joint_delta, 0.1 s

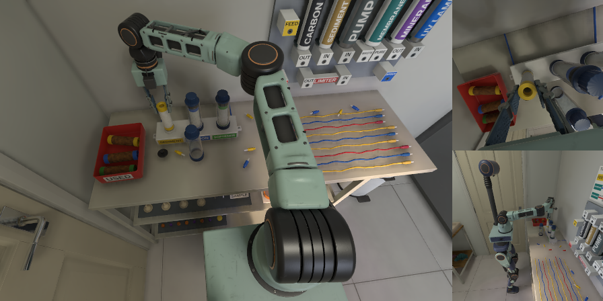R joints 6 82 87 69 -81 90 -118, 581 290 174, 0 1 -100, 0 -100 -1, 38. Torso joints 441. Base. Head -8 57. Camera -12 125 744, 54 -7 -84, -13 -99 0

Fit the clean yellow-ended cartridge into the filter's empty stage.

R500515491504490486502491 B500500500
